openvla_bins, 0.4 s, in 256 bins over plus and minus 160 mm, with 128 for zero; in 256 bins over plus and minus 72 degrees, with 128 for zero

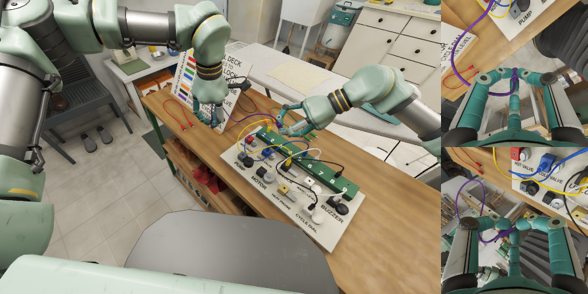R 181 -51 545, -70 38 60, 25 92 -29, 11, tips 0 -15 132, 11 5 132, -11 6 132. L -25 -78 535, 0 62 78, 56 65 -52, 7, tips 0 12 146, 10 -5 146, -10 -6 145. Base. Camera 1408, 0 -63 -78

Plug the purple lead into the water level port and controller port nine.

127 128 128 128 128 128 0 128 128 128 128 128 128 128 127 128 127 128 128 128 128 128 38 128 128 128 128 128 128 128 128 128 128 128 122
